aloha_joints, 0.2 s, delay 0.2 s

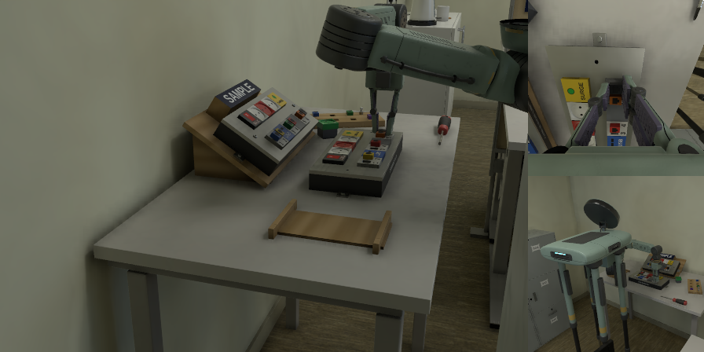R joints -26 104 81 131 74 87 -9, 488 -237 74, 0 0 -100, -99 12 0, 20. Torso joints 616. Base. Camera 495 1167 464, 19 -92 -35, -98 -19 -1
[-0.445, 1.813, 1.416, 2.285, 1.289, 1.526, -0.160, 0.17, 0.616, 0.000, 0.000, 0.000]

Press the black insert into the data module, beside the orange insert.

[-0.446, 1.813, 1.416, 2.284, 1.288, 1.526, -0.159, 0.25, 0.617, 0.000, 0.000, 0.000]
